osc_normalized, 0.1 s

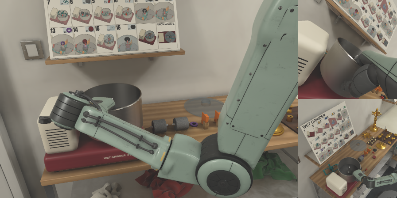R 568 -85 161, 11 -34 -94, 31 -88 35, 0, tips 19 43 149, 26 59 149, 6 60 148, -16 67 145. Base. Camera 115 381 562, 45 -78 -43, -87 -49 -3

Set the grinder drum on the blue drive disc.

[0.001, 0.002, -0.027, 0.072, 0.026, -0.001, 1.00, -0.025, -0.137, 0.087, 0.004, 0.070, 0.040, 0.005, 0.027, 0.017, -0.002, 0.008, 0.002, 0.000, 0.000, 0.000]
